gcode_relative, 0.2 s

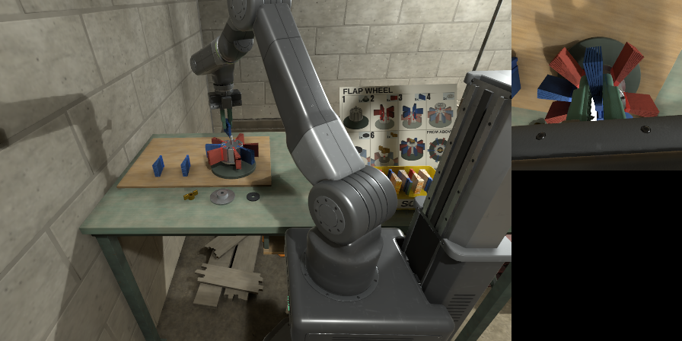R 362 -542 155, 0 0 -100, -95 -32 0, 11. Base. Camera 214 399 558, 4 -84 -54, -100 -3 -3

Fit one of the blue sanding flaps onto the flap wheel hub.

G91 G1 X0.3 Y0.0 Z-8.5 A0.0 B0.0 C-0.3 S0.3
